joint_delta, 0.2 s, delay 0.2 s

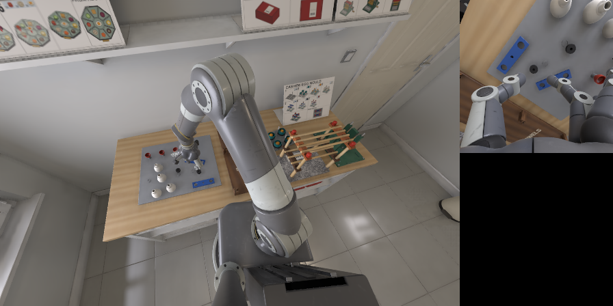R joints -32 36 7 112 -8 36 -22, 449 331 154, -3 8 -100, 66 75 4, 40, tips 0 -32 176, 30 125 157, 0 31 178, -30 125 157. Torso joints 907. Base. Head -5 57. Camera 10 151 923, 54 -4 -84, -8 -100 0

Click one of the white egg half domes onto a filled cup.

R341530460450483503659501t500499500i500500500m500500500r500500500 B500500500 E500500
